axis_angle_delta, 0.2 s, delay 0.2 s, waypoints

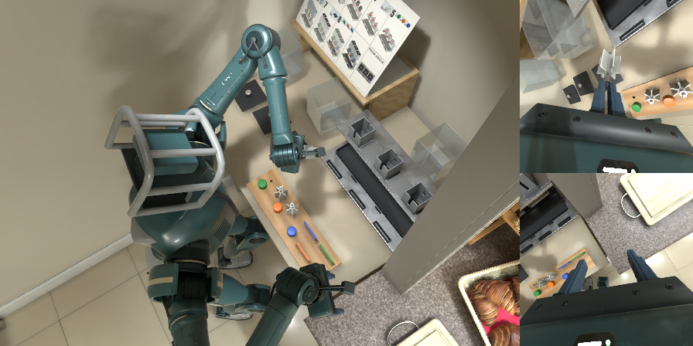R 409 -238 332, 42 6 -90, 17 -99 1, 72. L 341 216 212, 16 49 -85, -22 -82 -52, 7. Base. Camera 342 -406 1392, -9 42 -90, 99 -1 -11

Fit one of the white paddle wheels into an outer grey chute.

right position: 0.1 0.0 -0.1
left position: 3.3 0.8 2.7; rotation: -0.08 -0.92 0.38 17.3; gripper: 0.0
base: 0.0 0.0 0.0
